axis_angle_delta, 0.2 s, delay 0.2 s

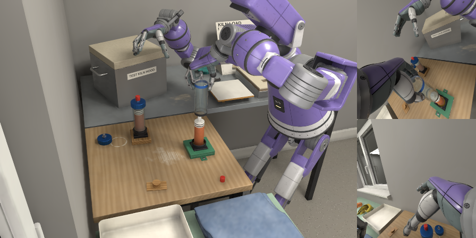R 441 -302 361, 36 70 -62, 92 -17 35, 96, tips 15 -12 123, 21 106 124, 4 106 125, -13 107 122. L 371 -102 283, -1 0 -100, -56 83 1, 40, tips 15 -18 124, 23 -74 125, 6 -73 125, -10 -42 56. Base. Camera 1072 714 818, -50 -68 -53, -81 59 0

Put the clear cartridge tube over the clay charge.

right position: 0.0 0.0 0.0
left position: 0.1 -0.2 -2.3; rotation: 0.33 -0.94 -0.01 2.0; gripper: 2.6; thumb: 0.2 -3.2 -0.9; index: -0.2 1.6 -0.4; middle: 0.0 1.7 -0.6; ring: 0.0 0.0 0.0
